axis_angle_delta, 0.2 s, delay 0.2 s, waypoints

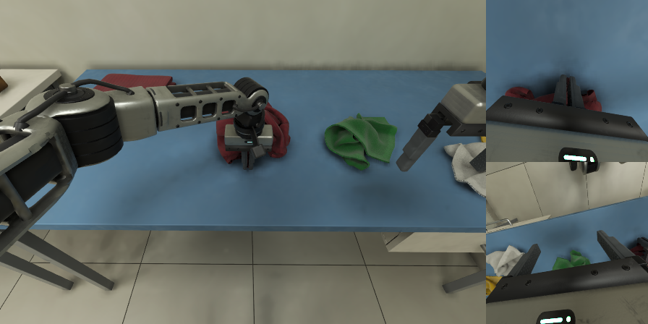R 350 -315 1006, 0 0 -100, 0 100 0, 110. L 516 -13 812, 0 0 -100, 2 100 0, 5. Base. Head 0 48. Camera 118 0 1263, 67 0 -74, 0 -100 0

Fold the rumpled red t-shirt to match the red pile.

right position: 0.0 0.0 0.0
left position: 0.2 0.0 1.3; rotation: 0.83 0.33 0.46 0.2; gripper: 0.3
base: 0.0 0.0 0.0
head: 0.0 -0.1
